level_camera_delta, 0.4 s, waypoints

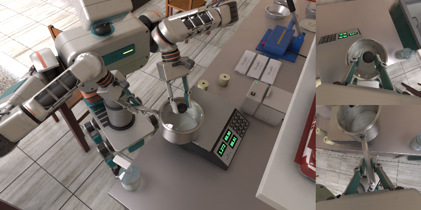R -95 684 543, 49 87 3, -27 18 -95, 25. L 88 622 500, 23 86 -45, -89 0 -46, 45. Camera 1777, 0 78 63, 100 0 0

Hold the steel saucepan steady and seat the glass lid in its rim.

R499499500500501500536 L493467512500500500531
